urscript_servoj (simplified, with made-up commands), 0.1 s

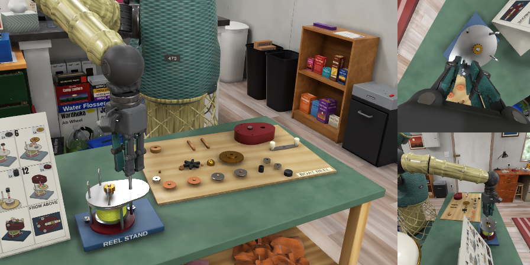R joints 113 16 52 67 -56 -73 80, 929 -79 167, 0 0 -100, -66 -75 0, 21. Torso joints 551. Camera 1755 49 631, -91 3 -42, 3 100 2
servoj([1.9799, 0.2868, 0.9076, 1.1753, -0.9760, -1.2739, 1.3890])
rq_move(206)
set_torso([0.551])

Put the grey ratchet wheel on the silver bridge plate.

servoj([1.9700, 0.2896, 0.9151, 1.1747, -0.9873, -1.2731, 1.3920])
rq_move(225)
